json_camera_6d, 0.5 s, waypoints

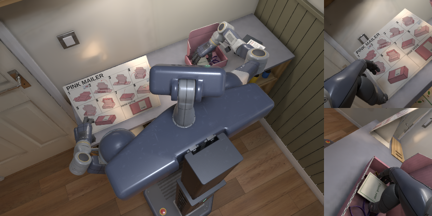R 246 -277 1378, 3 47 88, -95 29 -12, 72, tips 15 6 124, 21 94 126, 4 91 125, -12 90 122, -28 90 108. L -327 105 1067, -5 5 100, 20 98 -4, 65, tips 15 -7 124, 24 -87 125, 6 -86 125, -10 -40 66, -22 -39 60. Base. Camera 1961, -4 -47 -88
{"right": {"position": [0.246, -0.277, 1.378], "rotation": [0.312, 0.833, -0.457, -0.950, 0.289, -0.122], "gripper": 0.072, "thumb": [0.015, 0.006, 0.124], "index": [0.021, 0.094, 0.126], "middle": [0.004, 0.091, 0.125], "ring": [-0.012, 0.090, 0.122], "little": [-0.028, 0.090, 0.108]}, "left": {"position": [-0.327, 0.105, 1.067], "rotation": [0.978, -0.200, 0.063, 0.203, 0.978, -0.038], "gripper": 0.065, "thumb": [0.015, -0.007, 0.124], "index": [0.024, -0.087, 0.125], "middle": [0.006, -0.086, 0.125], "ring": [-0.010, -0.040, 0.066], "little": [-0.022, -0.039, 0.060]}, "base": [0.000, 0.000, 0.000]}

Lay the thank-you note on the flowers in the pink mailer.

{"right": {"position": [0.246, -0.278, 1.378], "rotation": [0.301, 0.837, -0.457, -0.953, 0.279, -0.118], "gripper": 0.082, "thumb": [0.015, -0.001, 0.124], "index": [0.021, 0.097, 0.126], "middle": [0.004, 0.096, 0.125], "ring": [-0.012, 0.097, 0.122], "little": [-0.028, 0.096, 0.106]}, "left": {"position": [-0.328, 0.105, 1.067], "rotation": [0.978, -0.200, 0.065, 0.202, 0.979, -0.037], "gripper": 0.065, "thumb": [0.015, -0.007, 0.124], "index": [0.024, -0.087, 0.125], "middle": [0.006, -0.085, 0.126], "ring": [-0.010, -0.040, 0.066], "little": [-0.021, -0.039, 0.059]}, "base": [0.000, 0.000, 0.000]}
